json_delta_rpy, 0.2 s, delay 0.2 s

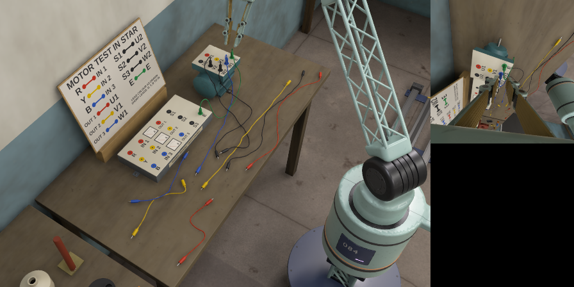R -256 -761 1042, 44 8 -89, -22 98 -2, 24. Base. Camera 1029 17 2281, -51 -35 -78, -55 83 -1

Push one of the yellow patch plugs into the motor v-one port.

{"arm": {"position": {"x": -20.5, "y": 34.3, "z": -7.0}, "rotation": {"roll": -2.4, "pitch": 11.1, "yaw": -2.3}}}
